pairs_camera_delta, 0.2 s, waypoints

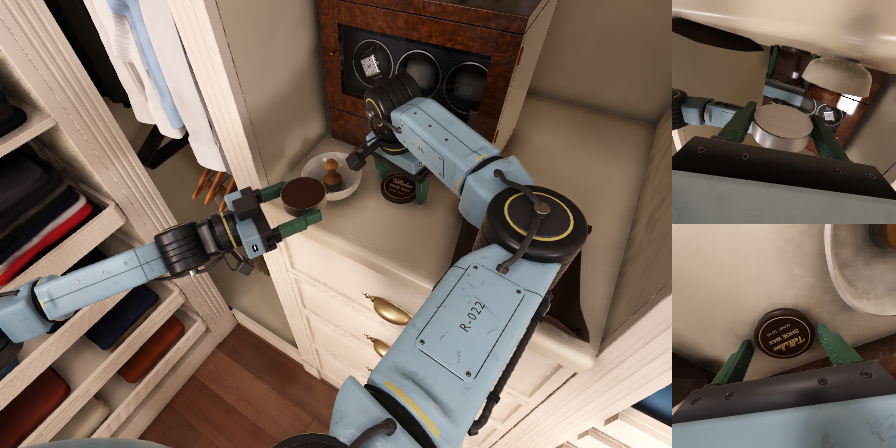R 130 -78 774, 20 53 82, -67 -54 51, 89. L -54 -40 665, 90 -37 23, -43 -68 60, 75. Camera 569, -7 -64 -77

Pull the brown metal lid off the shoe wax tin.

R: position x=-3 y=-10 z=-10 rotation rx=-0.6 ry=+0.4 rz=-0.3 grip=+5 | L: position x=+0 y=-1 z=+1 rotation rx=-0.1 ry=+0.0 rz=+0.0 grip=-10
